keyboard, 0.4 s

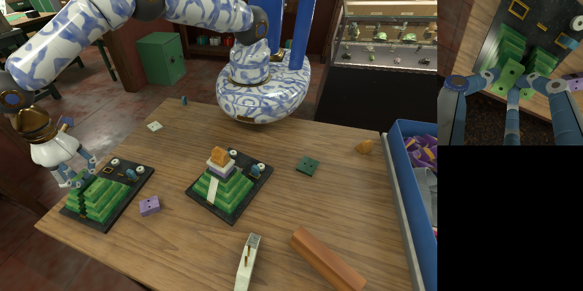R -394 410 336, -3 100 2, 93 3 -37, 20, tips 0 -24 147, 10 11 143, -10 11 143. Base. Camera 1318, -5 69 72, 100 7 0

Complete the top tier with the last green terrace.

> f1 s1 x15
